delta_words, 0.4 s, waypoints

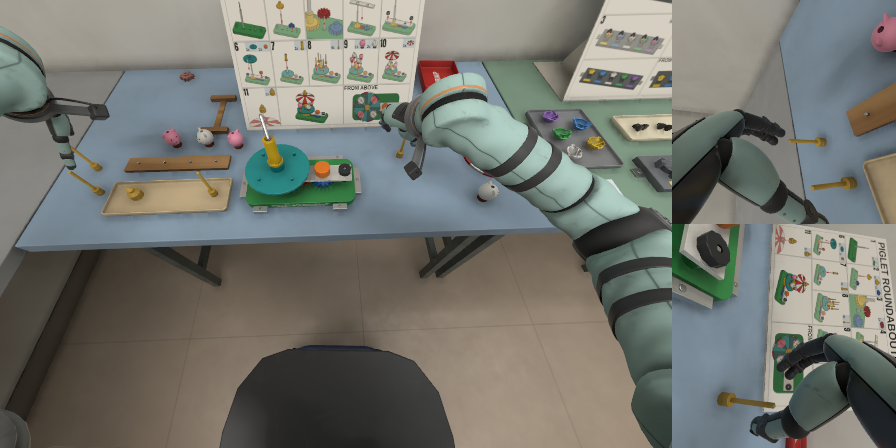R 135 355 399, 35 85 40, -68 -6 73, 52, tips 13 7 105, 20 71 106, 6 72 105. L -496 321 331, -35 91 -23, 55 0 -83, 81, tips 13 10 103, 20 -89 104, 5 -90 105. Base. Head 1 46. Camera 439, 0 88 47, 100 0 0

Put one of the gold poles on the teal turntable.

R right 8 up 6 away 11 tipnear 12 cw 3 tipleft 12 close 20t500515499i500490499m500490499 L down 1 tipaway 0 close 1t500500500i500500500m500500500 B500501500
